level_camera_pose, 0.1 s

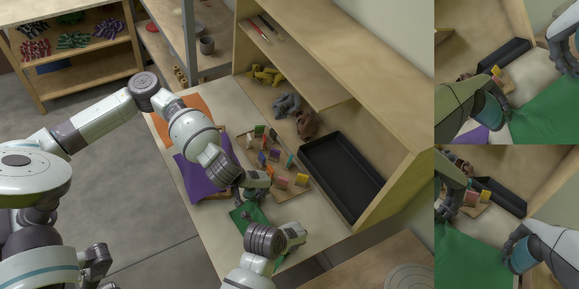R 213 1056 394, 0 100 1, 90 -1 43, 0, tips 24 53 151, 31 71 154, 6 66 152. L 130 1059 571, 0 100 0, -90 0 -44, 0, tips 23 -51 151, 30 -71 154, 7 -70 153. Base. Camera 1088, 0 80 61, 100 0 0
R553764349500600501590499543000t500500500i500500500m500500500 L532765393500600500410500456000t500500500i500500500m500500500 B500500500

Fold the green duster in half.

Rt498497500i499499499m500507501 L532764393t500502500i500500499m499496501
